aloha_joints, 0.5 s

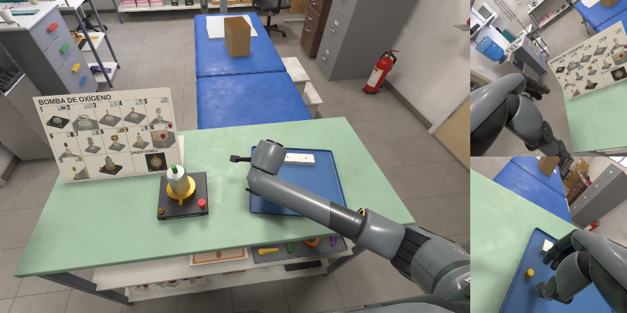R joints 21 36 -48 105 3 -81 78, 559 -165 72, 0 0 -100, 92 -38 0, 32, tips 17 23 124, 26 71 125, 6 71 125, -13 40 67. L joints -23 71 63 142 82 -104 43, 359 421 456, -1 0 -100, -95 -30 1, 96, tips 17 13 122, 29 -106 123, 6 -107 125, -18 -107 121. Torso joints 769. Base. Head -8 50. Camera 126 -11 679, 63 -9 -77, -14 -99 0
[-0.395, 1.233, 1.097, 2.480, 1.430, -1.807, 0.759, 1.00, 0.017, 0.013, 0.122, 0.029, -0.106, 0.123, 0.006, -0.107, 0.125, -0.018, -0.107, 0.121, 0.361, 0.635, -0.833, 1.832, 0.056, -1.420, 1.360, 0.34, 0.017, 0.023, 0.124, 0.026, 0.071, 0.125, 0.006, 0.071, 0.125, -0.013, 0.040, 0.067, 0.769, 0.000, 0.000, 0.000, -0.138, 0.879]

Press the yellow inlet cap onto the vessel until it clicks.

[-0.394, 1.234, 1.097, 2.479, 1.431, -1.808, 0.760, 1.00, 0.017, 0.013, 0.122, 0.029, -0.106, 0.123, 0.006, -0.107, 0.125, -0.018, -0.107, 0.121, 0.351, 0.643, -0.831, 1.801, 0.053, -1.373, 1.357, 0.31, 0.017, 0.023, 0.124, 0.025, 0.070, 0.125, 0.006, 0.070, 0.125, -0.013, 0.040, 0.067, 0.769, 0.000, 0.000, 0.001, -0.136, 0.878]
